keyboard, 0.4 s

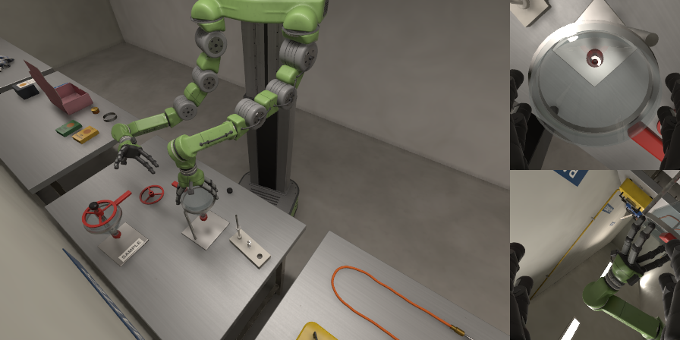R -507 766 763, 52 0 -85, 65 65 40, 126, tips 19 -74 147, 18 74 147, -18 74 147, -18 -74 147. L -260 836 656, -1 100 1, -99 0 -14, 126, tips 19 74 147, 18 -75 146, -18 -74 147, -18 74 147. Base. Camera 1073, -3 73 69, 100 4 0

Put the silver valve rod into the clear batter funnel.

L> d3 r52 w1 k4 e1 x7 thumb 0 -8 0 index 0 9 0 middle 0 8 0 ring 0 -10 0
